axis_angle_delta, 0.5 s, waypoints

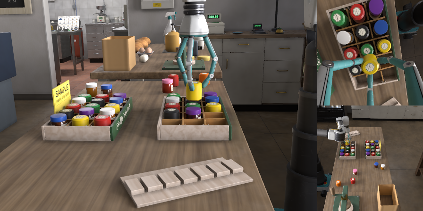R 401 174 125, 0 -1 -100, -77 63 0, 40, tips 0 -26 198, 23 13 199, -23 13 199. Base. Camera 332 1199 351, 16 -95 -27, -99 -16 -3

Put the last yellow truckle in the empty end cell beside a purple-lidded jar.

position: -0.6 9.7 -0.7; rotation: 0.78 -0.16 -0.60 0.6; gripper: 2.5; thumb: 0.0 1.8 -0.5; index: -2.4 -1.4 -0.9; middle: 2.5 -1.5 -0.9
base: 0.0 0.0 0.0
